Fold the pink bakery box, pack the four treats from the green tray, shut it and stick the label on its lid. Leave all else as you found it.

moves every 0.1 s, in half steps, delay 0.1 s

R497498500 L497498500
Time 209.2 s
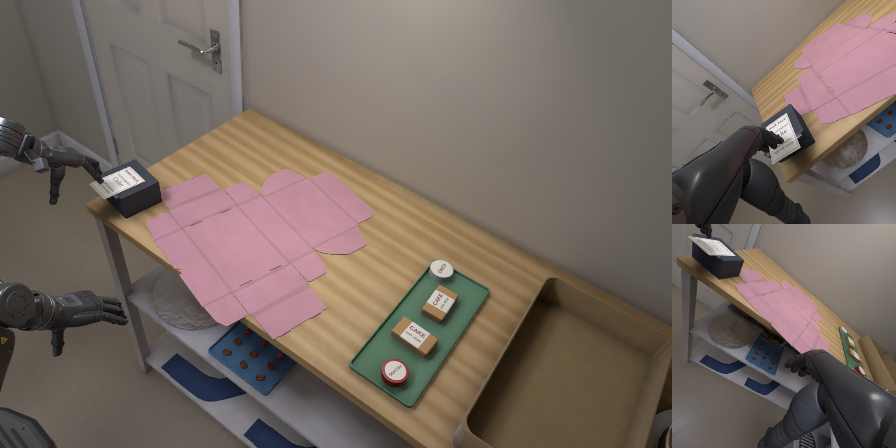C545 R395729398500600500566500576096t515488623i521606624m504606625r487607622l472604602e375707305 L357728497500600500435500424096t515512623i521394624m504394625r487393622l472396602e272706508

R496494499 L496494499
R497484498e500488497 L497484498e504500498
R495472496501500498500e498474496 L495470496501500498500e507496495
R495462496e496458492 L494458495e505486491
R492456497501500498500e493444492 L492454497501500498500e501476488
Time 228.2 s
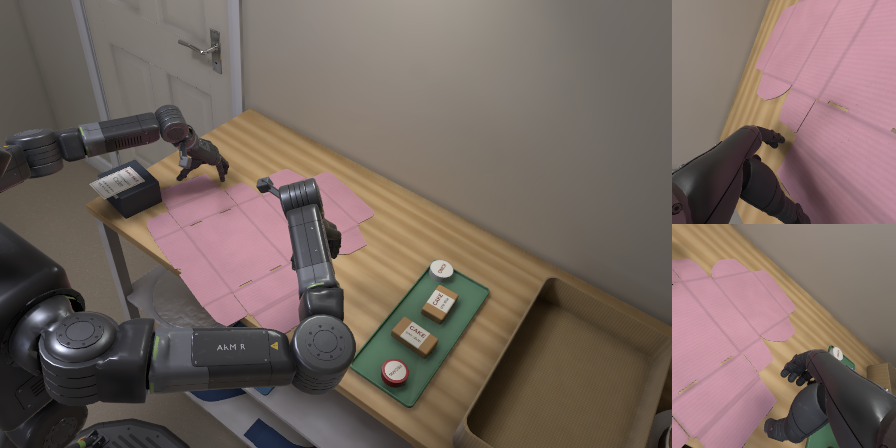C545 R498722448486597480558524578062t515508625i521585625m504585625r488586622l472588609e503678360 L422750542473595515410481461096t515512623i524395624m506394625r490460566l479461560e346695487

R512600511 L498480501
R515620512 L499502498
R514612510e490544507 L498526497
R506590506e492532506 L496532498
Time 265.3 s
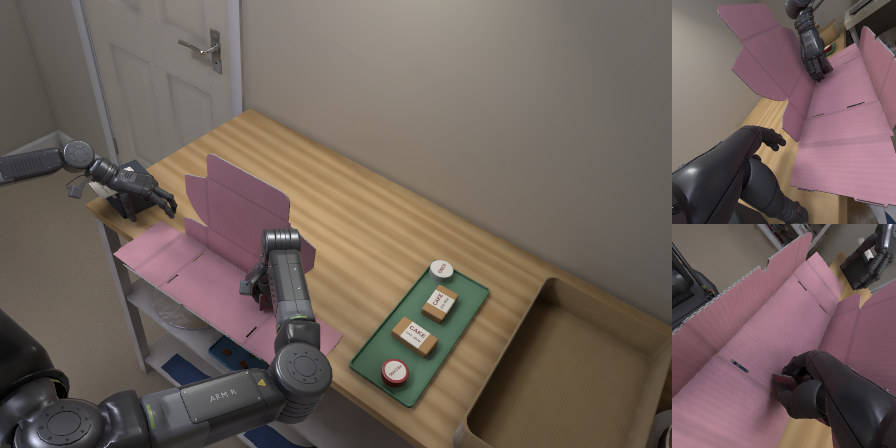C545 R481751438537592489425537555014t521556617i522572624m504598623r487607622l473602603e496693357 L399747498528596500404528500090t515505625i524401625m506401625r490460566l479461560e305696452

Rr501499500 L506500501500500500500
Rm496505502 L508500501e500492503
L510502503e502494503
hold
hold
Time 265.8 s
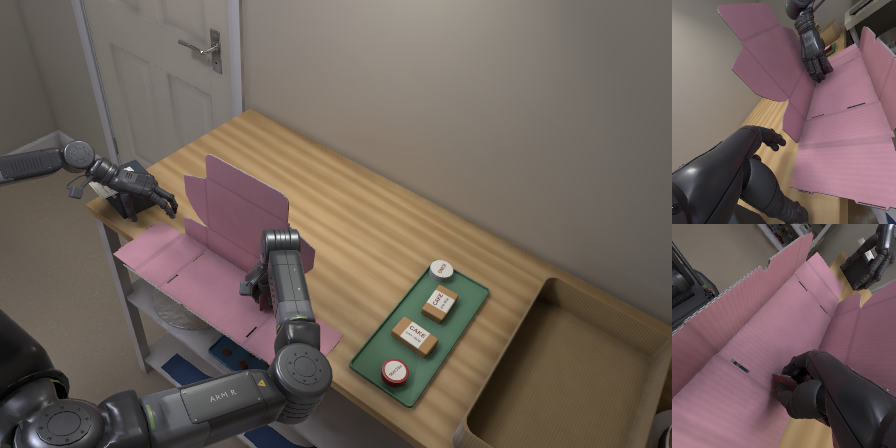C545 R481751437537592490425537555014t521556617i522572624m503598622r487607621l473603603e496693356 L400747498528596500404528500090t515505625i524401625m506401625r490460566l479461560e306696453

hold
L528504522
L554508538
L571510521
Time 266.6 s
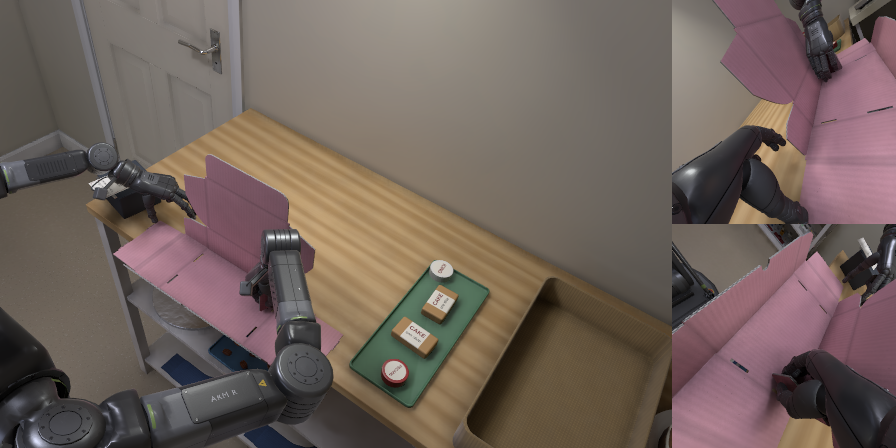C545 R481751438537592490425537555013t521556617i522572624m501597623r487607621l472603603e496693356 L413749498528596500404528500090t515505625i524401625m506401625r490460566l479461560e314699455

R510534490487502492500 L478500437500496497500e438482482
L484498433500492497500
L496498429499488498500
L512498430499482498500
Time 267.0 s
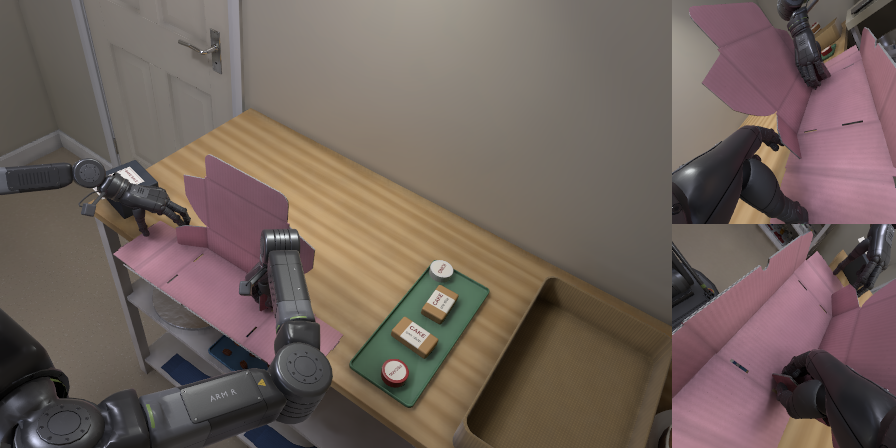C545 R481751438538592490426537556013t521556617i522572624m501597623r487607621l472603603e496693356 L409749485529596502404529496090t515505625i523401625m506401625r490460566l479461560e303695452

L521496436499478498500i501501501
L530496445499476496500
L536498450499474496500e501536487
L539500458500472497500e509562481
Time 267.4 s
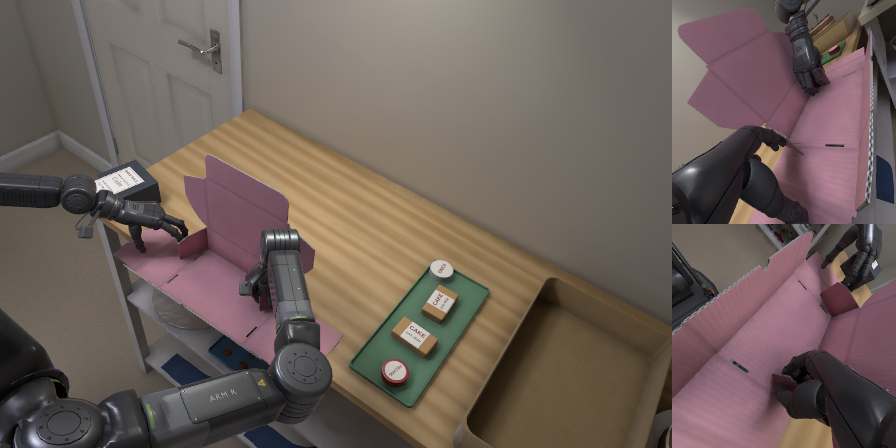C545 R481751438538592490426537556013t521556617i522572624m501597623r487607621l472603603e496693356 L412748473531595506407531482089t515505625i523402626m506401625r490460566l479461560e301695451

L547500459500464497500
L558500464504456495500
L568500469504446492500i501499499
L571500476506438491500i501498499
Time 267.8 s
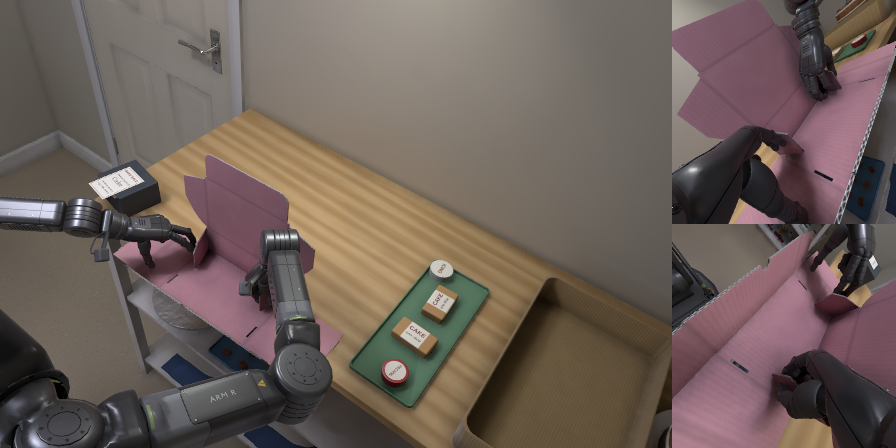C545 R481751438538592490426537556013t521556617i522572624m501597623r487607621l472603603e496693356 L421748465531594515415534460089t515505625i524403626m506401625r490460566l479461560e309713445

L575502488506436491500i500497499
L573502500505440494500
L535492505497474507500
L484476502487514519500i500497500
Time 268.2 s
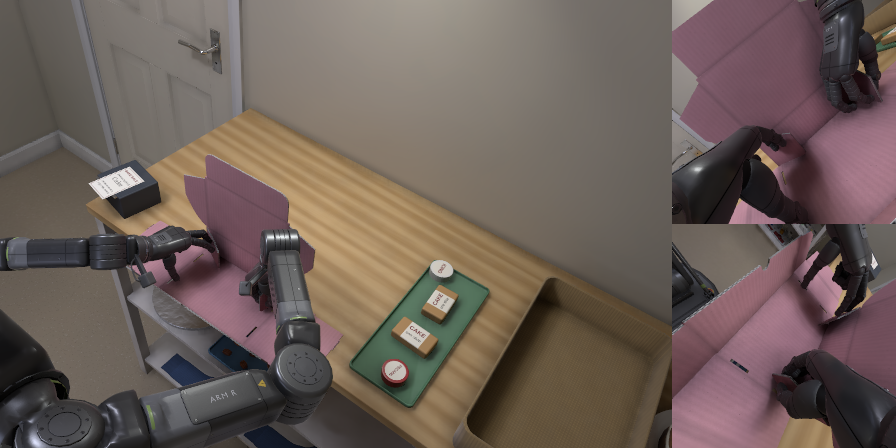C545 R481751437538592490426537556014t521556617i522572624m501597623r487608621l472603603e496693357 L434748463527592529439540431089t515505625i524402625m506401625r490460566l479461560e329729437

L453448506478542528500
L450428509474550533500i500499500
L440420498478552531500
L422434479484552526500i500501500
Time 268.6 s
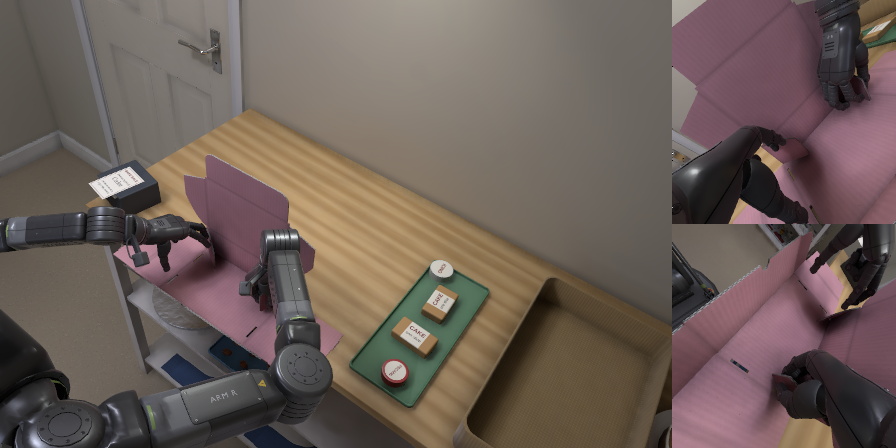C545 R481751438538592490426537556013t521556617i522572624m501597623r487607621l472603603e496693357 L425738463515598511418518446090t515505625i524400626m506401625r490460566l479461560e321713450

L398458460490550517500
L381478450496548508500
L371492442497546502500
L371496439498544501500
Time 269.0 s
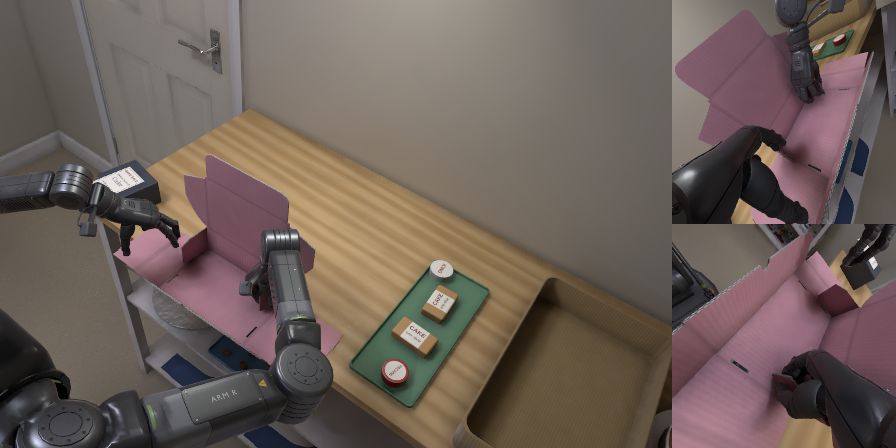C545 R481751438538592490425537556013t521556617i522572624m501597623r487607621l472603603e496693357 L404730454507600503404508474090t515505625i524400626m506401625r490460566l479461560e297698447

L387510445498540501500
L407530451498534501500
L445560468498522501500
L482586486
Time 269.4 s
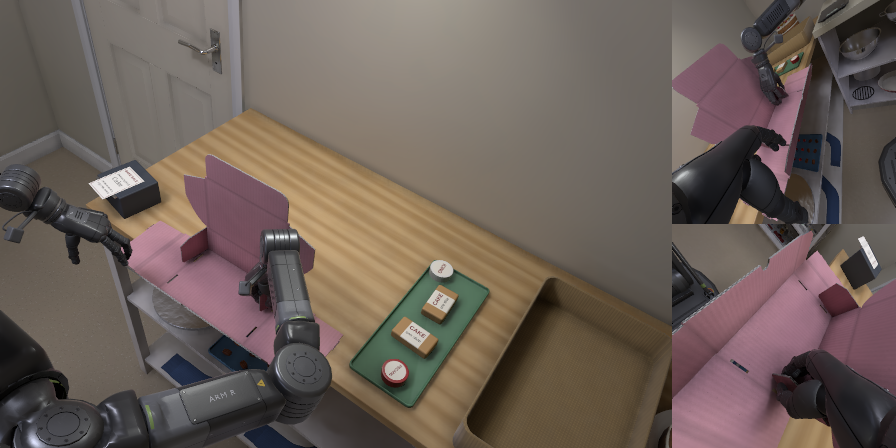C545 R481751437538592490426537556014t521556617i522572624m501597623r487607621l472603603e496693357 L382734444508600501400508499090t515505625i524400626m506401625r490460566l479461560e278680437

L511596502
L518592512
L513562511498500501500
L507530507
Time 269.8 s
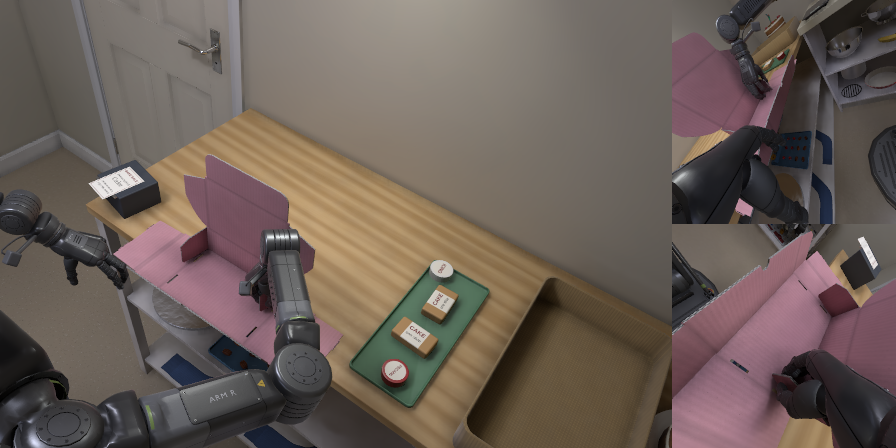C545 R481751438538592490426537556014t521556617i522572624m501597623r487607621l472603603e496693357 L383751444507600500400507501090t515505625i524400626m506401625r490460566l479461560e281690438

hold
hold
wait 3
L504498502
hold
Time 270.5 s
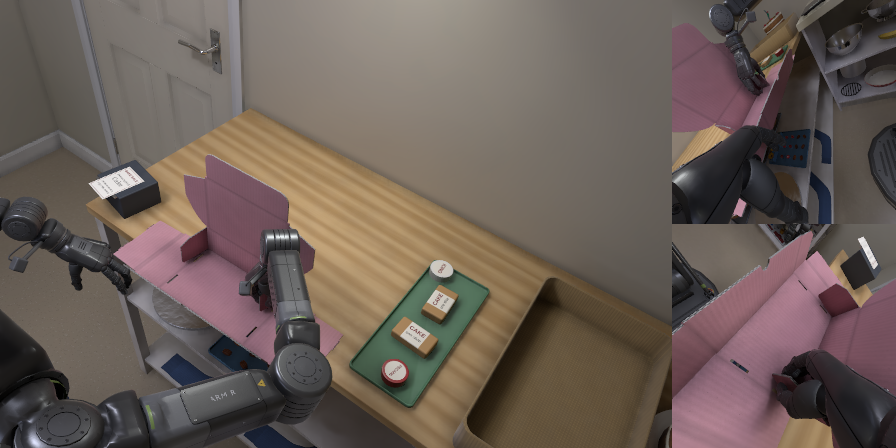C545 R481751438538592490426537556014t521556617i522572624m501597623r487607621l472603603e496693357 L383753444507600500400507501090t515505625i524400626m506401625r490460566l479461560e281690438

hold
hold
Rt499511493i500494499m503503500 L506484523500490497500t500496500i500504500m500505500
Rm503504500 L514470544500480497500m500506500
L526466558501468494500t500496500i500504500e507498507
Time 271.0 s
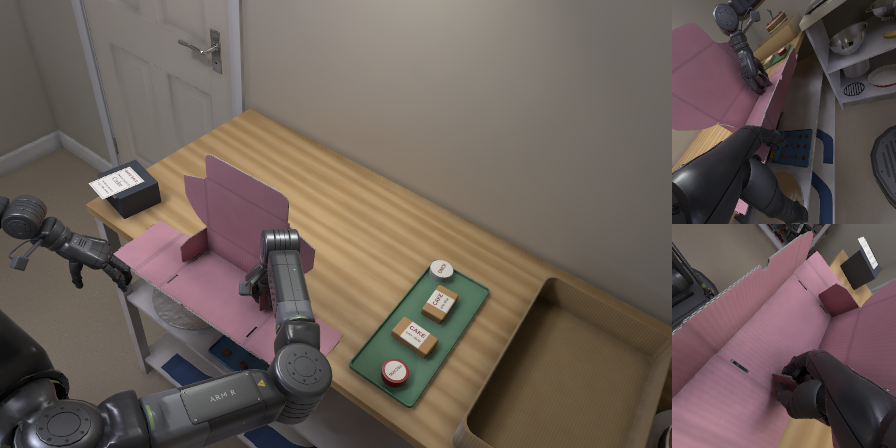C545 R481751438538592490426537556014t521556617i522573624m502597623r488608621l472603603e496693357 L384750448509600501401509495083t515502625i524404626m507405625r490460566l479461560e281689438

Rm503504500r500499501 L542474556501458492500t500496500i500504500m500505501e517520510
Rm503503500 L562480542503448490500t500496500i500504500m500505500
R510534490i500496500m503502501 L579480522503442490500i500504500m500505500
L593476493503436493500t500497500i500504500m500505500
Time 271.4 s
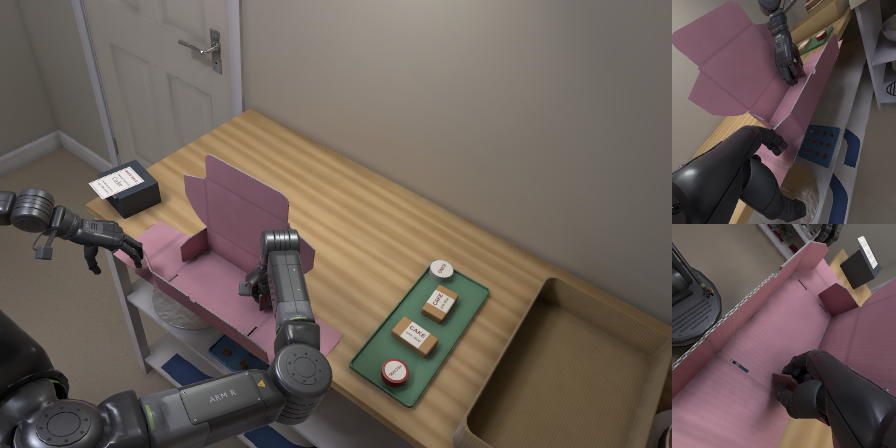C545 R481751438538592490426537556014t521556616i522573624m503597622r488608621l472603603e496693356 L394746456513599505408514464072t515498625i524408626m507413625r490460566l479461560e288699440

L596476466504432495500t500497500i500504500m500505500
L586480449502434496500t500497500i500503500m500505500
L571486445502444499500t500497500i500503500m500505500
L551498461500464500500t500497500i500504500m500505500
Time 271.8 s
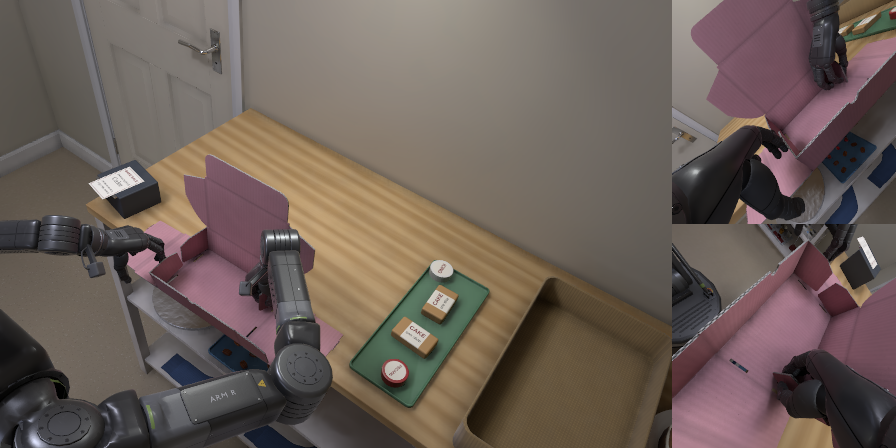C545 R481751438538592490426537556013t522557616i522574624m504597622r488608621l472603603e496693356 L410742448513598512432518429064t515495625i523414626m507418625r490460566l479461560e313723439

L540508484501482502500t500496500m500505500
L530516501501494502500i501504500m500505500
L530516504500498503500t500496500i501504500m500505500
L524510500497498502500t500496500i501504500m500505500
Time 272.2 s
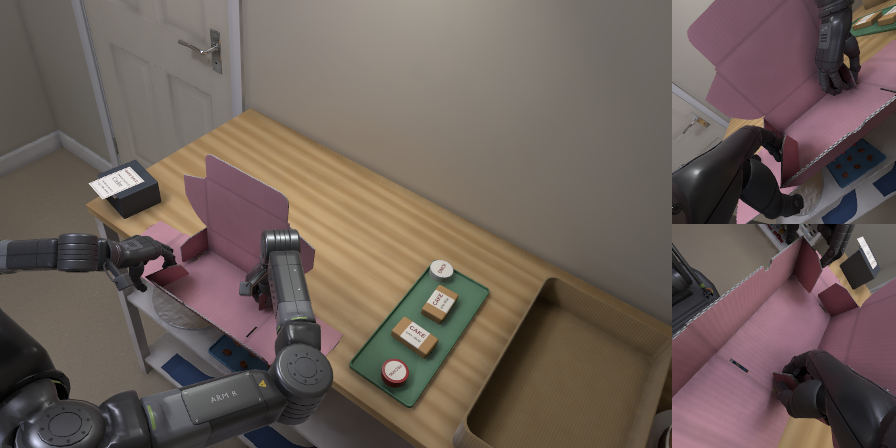C545 R481751438538592490426537556013t522557616i522574624m504597622r488608621l472603603e496693356 L416744446512598514438518423054t515491625i524419626m507424625r490460566l479461560e323728437

L523504494t500496500i500505500m500505500
L520500491497500502500t500496500i500500499m500505500
L519500492496500505500t500495500i500499500m500505500
L517500493496500505500t500495500i500498500m500505500
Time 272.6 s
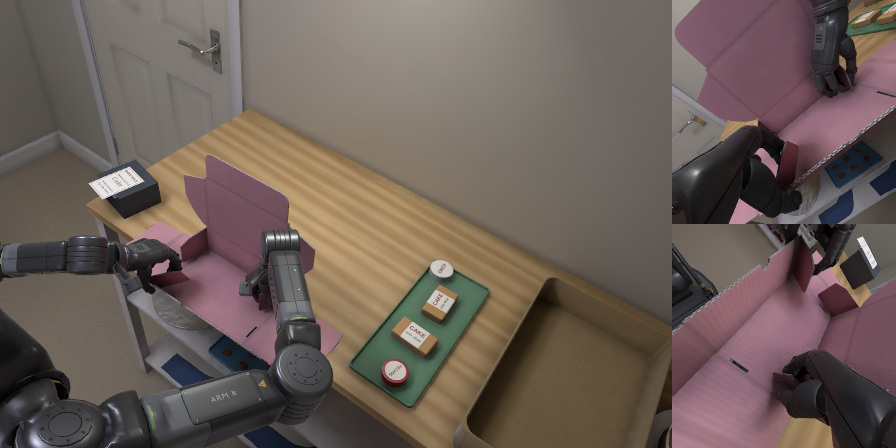C545 R481751438538592490426537556013t522557616i522574624m503597622r488608621l472603603e496693356 L419744444510599512439515423045t515486625i524421625m507431625r490460566l479461560e328730437

L513500494495500503500t500500499m500505500
L513500494495502503500t500501500m500505500
L512500496495500503500m500505500
L512500496495500503500m500505500
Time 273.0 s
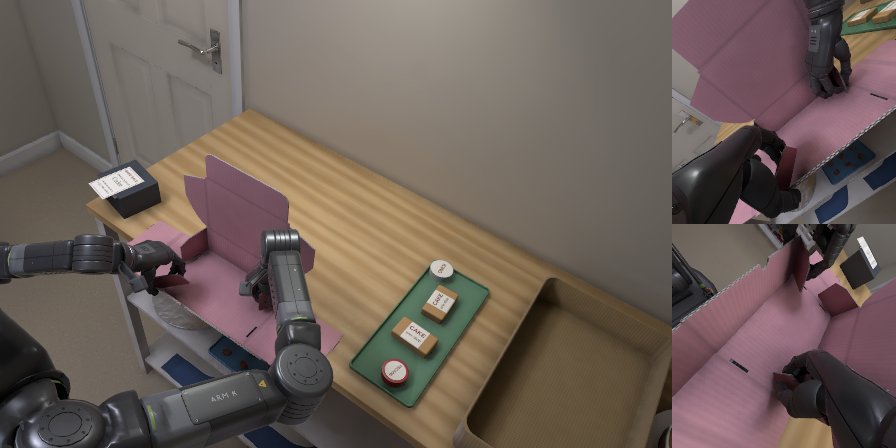C545 R481751438538592490426537556013t522557616i522574624m504597622r488608621l472603603e496693356 L421744443507599509438511422042t515486624i523420626m507437625r490460566l479461560e332730437

L512498496495500503500m500505500
L509498496t500495500i500502500m500501499l500500499
L507500495t501490499i500504500m500502498r500499498l500500497
L505502494t501491499r500500497
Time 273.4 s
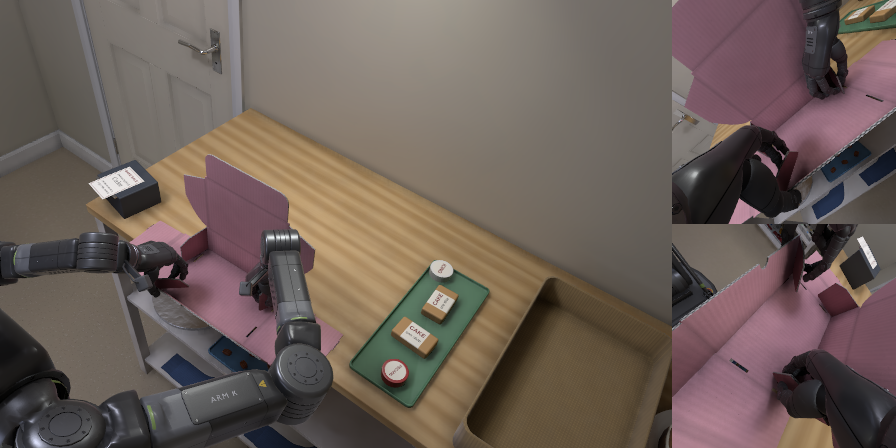C545 R481751438538592490426537556013t522557616i522574624m504597622r488608621l472603603e496693356 L422744442506600507438509422038t515483625i524422626m507439625r490460565l479461559e334730437

L505500494t501493499i500504500m499504499
L505500497i500503499m499505499r500500497l501499497
L505500497t500496499i500503499m500505499r500500497
Lt500495500i500503500m500505499
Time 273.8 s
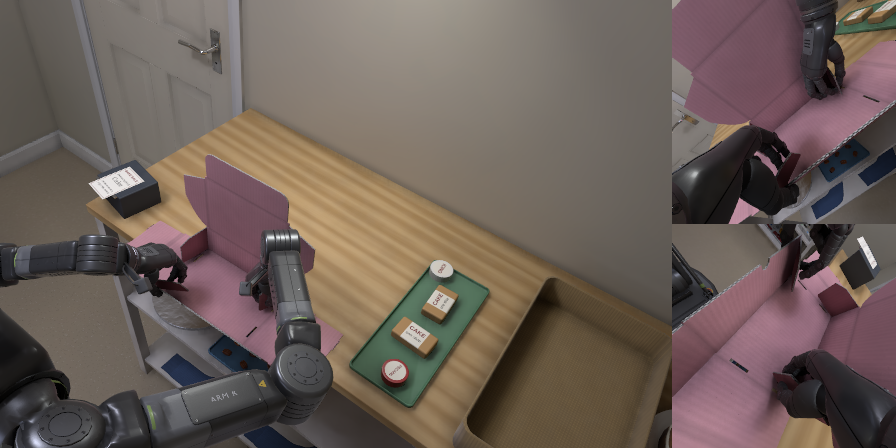C545 R481751438538592490426537556013t522557616i522574624m504597622r488608621l472603603e496693356 L422744441506600507438509422029t515478624i523427625m506442624r490460561l479460555e335731436

Lr500499497l500500498
Li500502500
Lt501495500i500502500m500504500l500499498
Lt501495499r500499499
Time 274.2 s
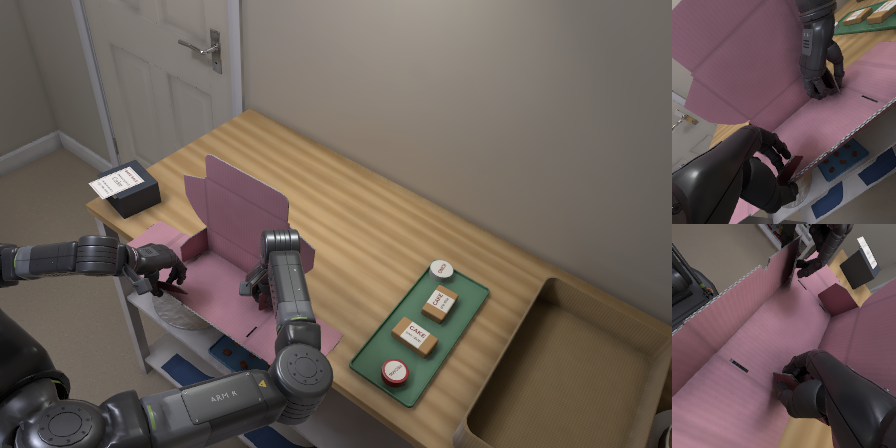C545 R481751438538592490426537556013t522557616i522574624m503597622r488608621l472603603e496693357 L422744440506600507438509422024t515476624i523429625m506445625r490459559l478460553e335731436

Li500502500m500504499
Lt500495499i500503500m500504499
L503502500
hold
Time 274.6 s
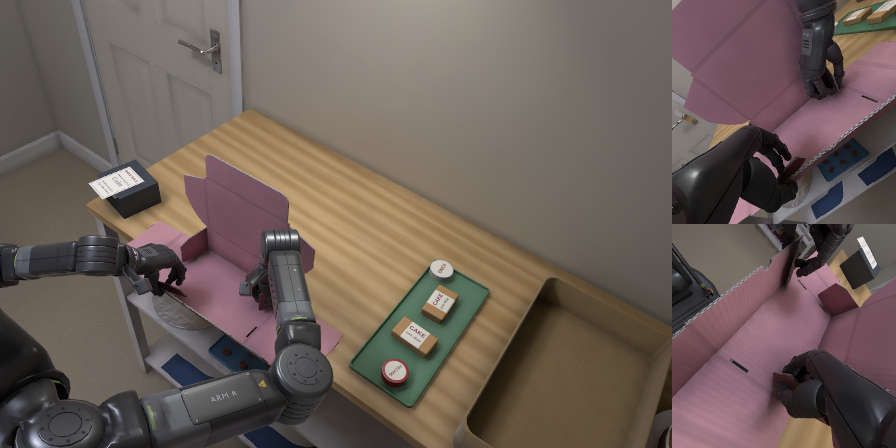C545 R481751438538592490426537556013t522557616i522574624m504597622r488608621l472603603e496693357 L422744440506600507438509422019t514474624i523432625m506447625r490458558l479459553e335731436

Lt501495500i500501500m500503499
Li500501500m500503499
Li500502500m500504499
Lt500495499i500502500
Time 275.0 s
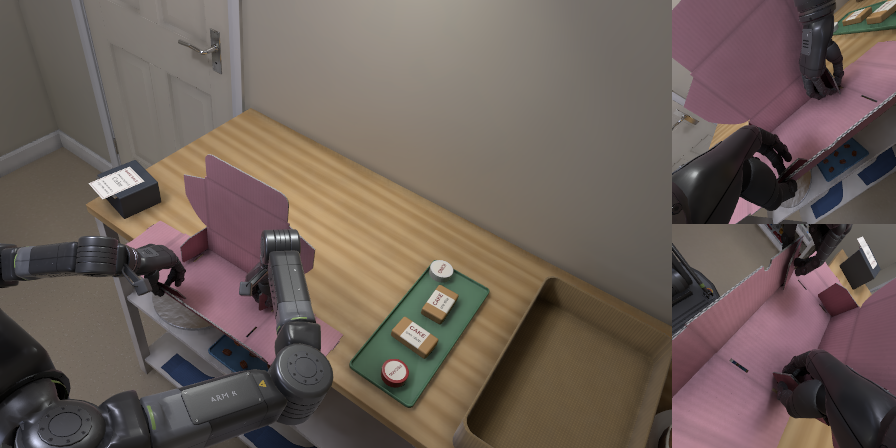C545 R481751438538592490426537556013t522557616i522574624m503597622r488608621l472603603e496693357 L422744440506600507438509422016t515472624i523433625m506449625r490458558l479459553e335731436

Lt500494499i500502500m499504499
Li500502500
Lm500504499
Rm501504502 L505500504500502500500t500498500m500502500
Rm502503502 L506496505502506499500t500501500i500499500m501500500
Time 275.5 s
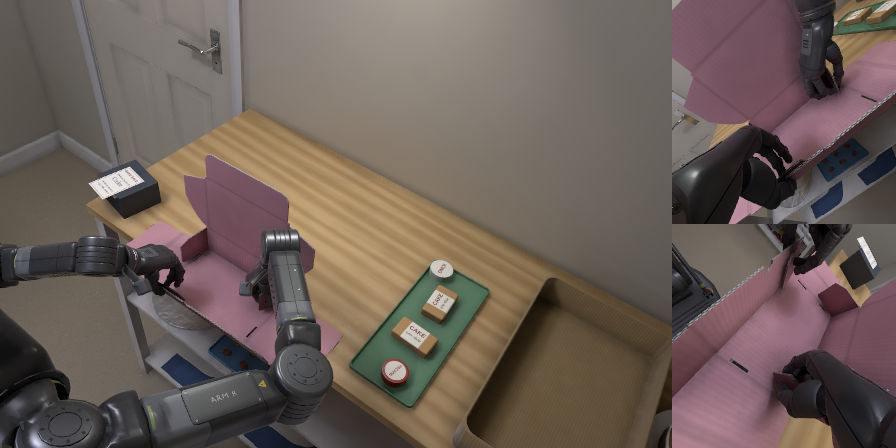C545 R481751438538592490426537556013t522557616i522574624m503597622r488608621l472603603e496693357 L422744440506600507438509422013t514471624i523436625m506450625r490458558l479459553e335731436

Rt499510493 L506488505505510497500t500501500i500498500m500499500
Rm503503502 L508478504507516495500t500501499i500497500m500497499
Rm504503502 L505466504505524497500t500501499i500496500m500497499
L501456504502532499500t500501499i500496500m500497499e479466532
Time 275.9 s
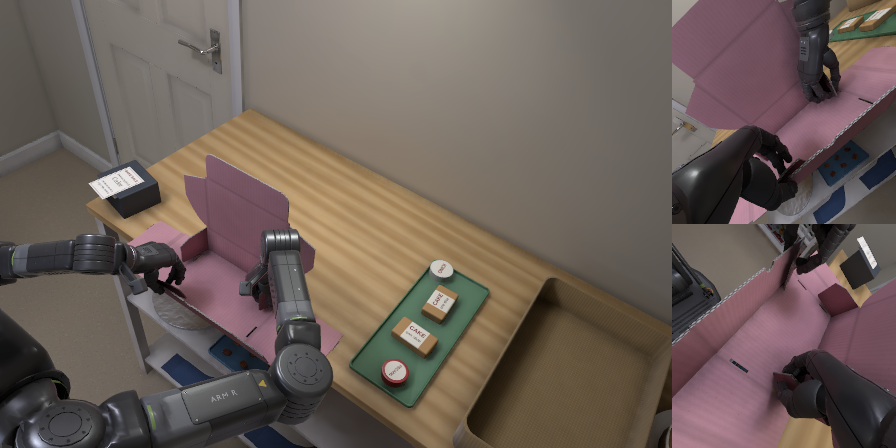C545 R481751438538592490426537556013t522558616i522575624m504597623r488607621l472603603e496693357 L423741440509599509432513428019t514475624i523434625m507448625r490458558l479459553e332729438

L481458525490536500500t500507500i500491500m500487500r500500502l500501502
L453472558477536499500t500513500i500487500m500476499r500500503l500501504
L426486586466532497500t501517500i500483500m499473500r500500504
L414490597462530495500t501517500i500482500m499474500r500500503l500500503
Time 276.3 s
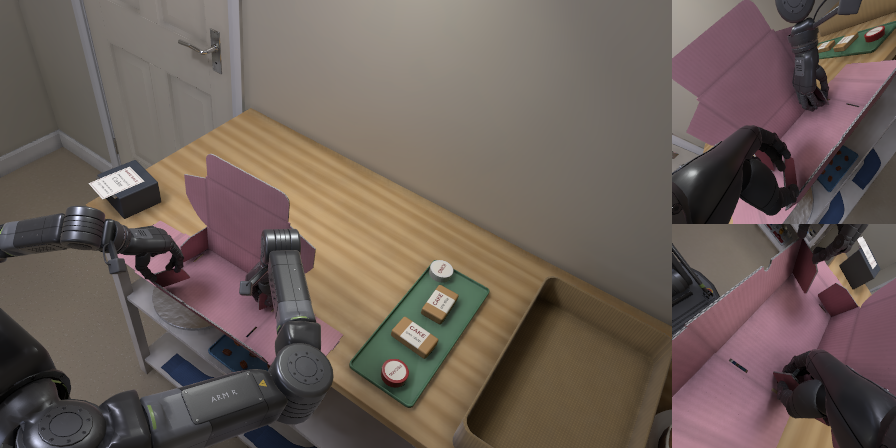C545 R481751438538592490426537556013t522558615i522575624m504597623r489607621l473603603e496693357 L417734447511599499417508445043t514484624i523422625m507431624r490458561l478460555e317718445

L411496592461526491500t500517500i500482500m500479500
L404510583462518485500t500515500i500483499m500482500r500500502l500500502
L398528570464506477500t500512500i500489500m500487501r500500502
L391544557466494470500t500505500
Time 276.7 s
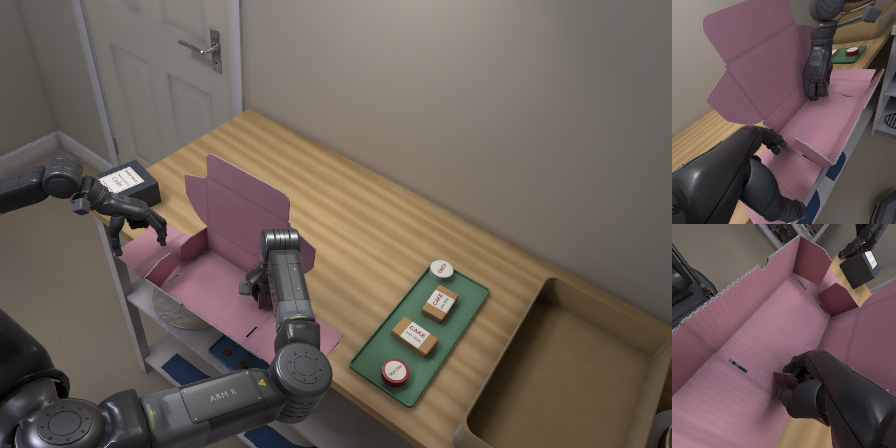C545 R481751438538592490426537556013t522558615i522575624m504596623r489607621l473603603e496693357 L399734463516595472410503457089t515505624i524399625m506403625r490458564l478460558e295707441

L385554549467486467500i500501500m500498500r500501501e411480433
L386558546465484468500i500503501r500501501l501501501e437502435
L393564539468484469500
L411572526475486471500r500501501
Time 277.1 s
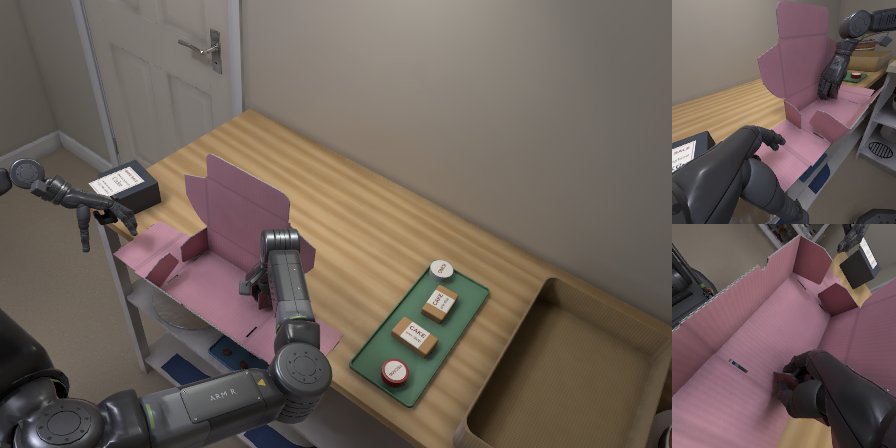C545 R481751438538592490426537556013t522558615i522575624m504596623r489607621l473603603e496693357 L377744473539580455416511448094t515508624i524398625m506399625r490459565l478460559e281706429

L439578507484486477500
L472580488493488483500
L494582475499488488500
L504582470503490490500
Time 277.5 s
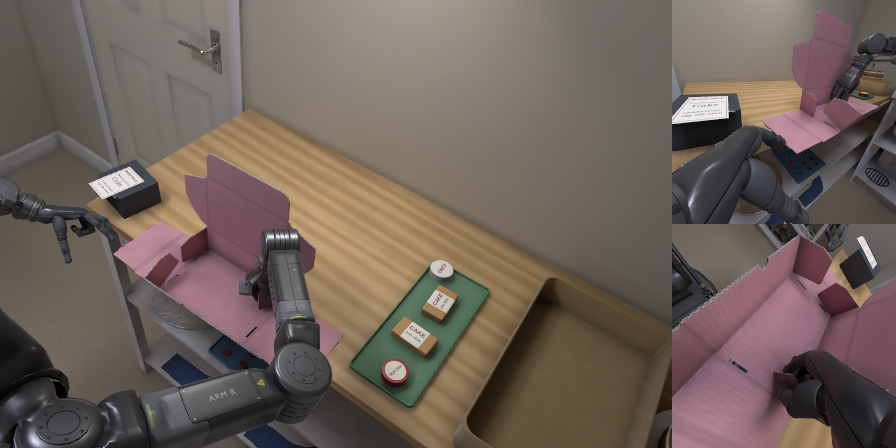C545 R481751438538592490426537556013t522558615i522575624m504597623r489607621l473603603e496693357 L366759473555569452423519439094t515508624i524399626m506399625r490460566l479461559e281717418

L504566475504492495500
L505534487
hold
L504500502500500500500
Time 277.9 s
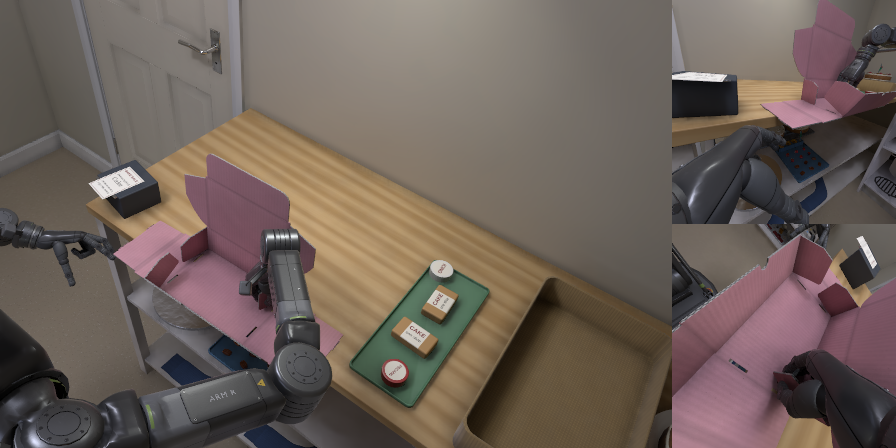C545 R481751438538592490426537556013t522558615i522575624m504597623r489607621l473603603e496693357 L366769470560568456427523435094t515508624i524399626m506399625r490460566l479461559e283722413

hold
hold
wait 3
L504498499
hold
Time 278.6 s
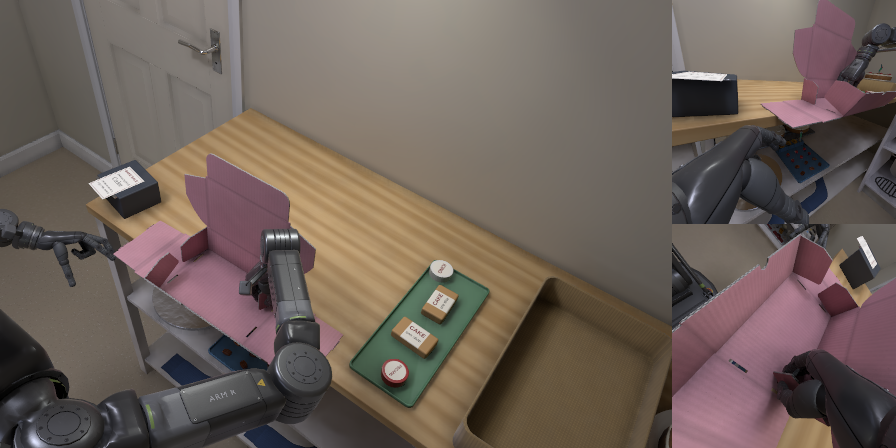C545 R481751438538592490426537556013t522558615i522575624m504597623r489607621l473603603e496693357 L366769470560567456427523435094t515508624i524399626m506399625r490460566l479461559e283722413

hold
hold
L532504487497500500500
L559502476e511508502
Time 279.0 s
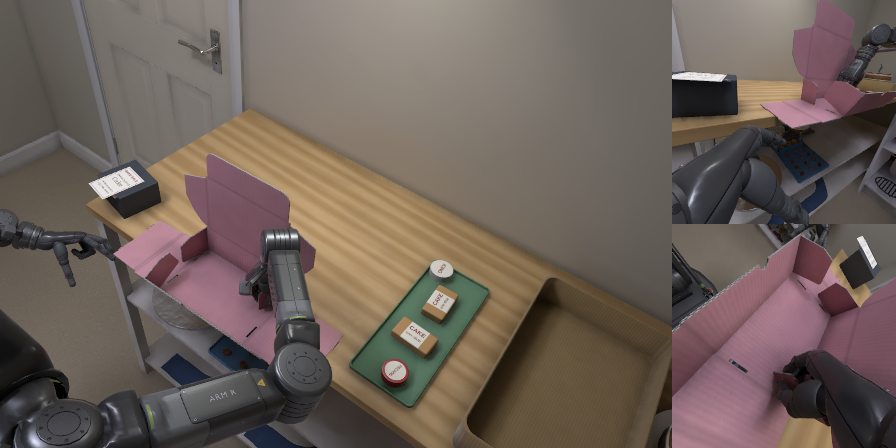C545 R481751438538592490426537556013t522558615i522575624m504597623r489607621l473603603e496693357 L367769469560567456427523435094t515508624i524399626m506399625r490460566l479461559e283723412

L560476477e497494507
L537440491504498502500
L525402494507492507500
L529382489511486512500
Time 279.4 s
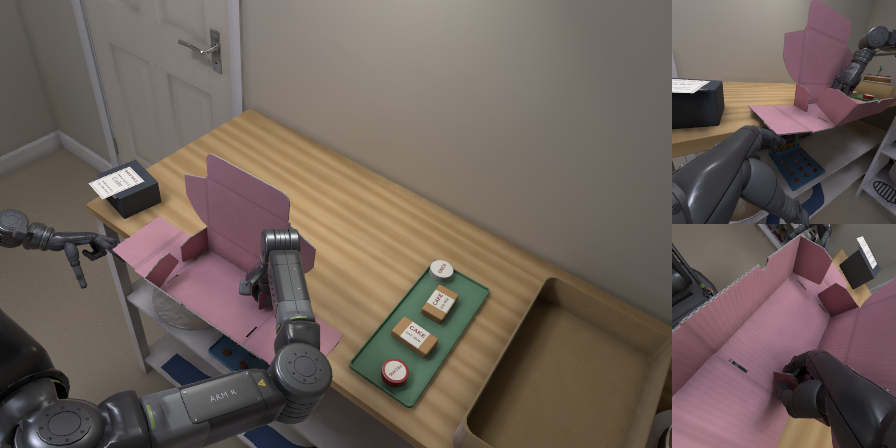C545 R481751438538592490426537556013t522558615i522575624m504597623r489607621l473603603e496693357 L376760465560569458428523434094t515508624i524399626m506399625r490460566l479461559e280718414

L534398483513486511500i500499499
L538430481511488509500e466406539
L537454483510488507500
L536458485509488509500i501498499e491408550
